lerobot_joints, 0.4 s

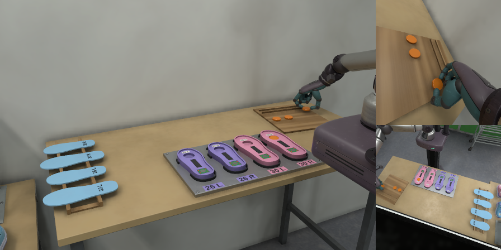R joints 60 89 67 56 -41 51 -64, 643 -262 20, 0 -1 -100, 76 65 -1, 16, tips 17 24 107, 17 68 108, 7 43 69, -10 40 62, -21 40 56. Torso joints 751. Base. Camera -457 739 555, 85 -35 -40, -38 -92 -1
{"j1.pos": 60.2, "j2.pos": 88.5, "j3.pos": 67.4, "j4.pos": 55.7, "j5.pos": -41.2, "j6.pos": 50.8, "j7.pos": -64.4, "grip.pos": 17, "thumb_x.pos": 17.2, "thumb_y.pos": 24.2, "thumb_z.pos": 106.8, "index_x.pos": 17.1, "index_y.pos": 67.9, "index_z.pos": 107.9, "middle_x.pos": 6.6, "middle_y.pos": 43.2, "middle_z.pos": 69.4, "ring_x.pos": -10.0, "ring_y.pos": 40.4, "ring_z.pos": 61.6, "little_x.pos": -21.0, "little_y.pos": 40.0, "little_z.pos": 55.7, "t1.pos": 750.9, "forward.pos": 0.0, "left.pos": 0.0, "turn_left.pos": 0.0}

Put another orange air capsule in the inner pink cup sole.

{"j1.pos": 65.0, "j2.pos": 78.2, "j3.pos": 64.0, "j4.pos": 80.3, "j5.pos": -43.9, "j6.pos": 37.4, "j7.pos": -47.8, "grip.pos": 2, "thumb_x.pos": 17.1, "thumb_y.pos": 28.0, "thumb_z.pos": 105.4, "index_x.pos": 17.3, "index_y.pos": 63.2, "index_z.pos": 106.4, "middle_x.pos": 6.6, "middle_y.pos": 43.2, "middle_z.pos": 65.0, "ring_x.pos": -10.0, "ring_y.pos": 40.9, "ring_z.pos": 58.8, "little_x.pos": -21.1, "little_y.pos": 40.4, "little_z.pos": 53.4, "t1.pos": 750.1, "forward.pos": -0.2, "left.pos": 0.0, "turn_left.pos": 0.0}
